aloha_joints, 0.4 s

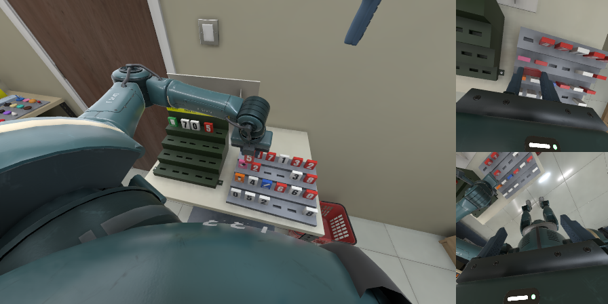R joints 154 13 -101 86 -29 99 -108, 288 -3 539, 0 0 -100, 0 -100 0, 110. L joints 85 51 -92 125 -115 88 97, 424 200 173, 31 11 -94, 37 -93 1, 35. Torso joints 493. Base. Head 37 47. Camera 93 48 560, 55 41 -73, 60 -80 0
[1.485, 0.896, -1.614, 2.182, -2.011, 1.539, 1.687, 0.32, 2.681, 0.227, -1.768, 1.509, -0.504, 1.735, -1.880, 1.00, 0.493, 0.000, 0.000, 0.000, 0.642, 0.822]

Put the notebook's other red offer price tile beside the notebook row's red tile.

[1.509, 1.140, -1.562, 2.100, -1.947, 1.464, 1.378, 0.01, 2.681, 0.227, -1.768, 1.508, -0.504, 1.736, -1.881, 1.00, 0.493, 0.000, 0.000, 0.000, 0.639, 0.820]
